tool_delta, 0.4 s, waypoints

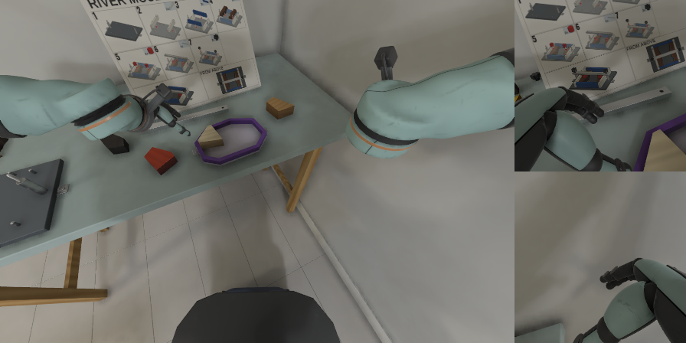R 275 224 303, 12 57 81, 99 0 -15, 81, tips 13 -10 103, 18 89 104, 3 90 105. L -195 298 355, 43 85 30, 56 1 -83, 63, tips 13 -2 105, 18 -77 105, 4 -78 105. Base. Camera 367, 1 82 57, 100 -1 0

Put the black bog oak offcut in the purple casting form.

R500500500t500500500i500500500m500500500 L460472466535512448499t500500500i500500500m500499500 B500500500
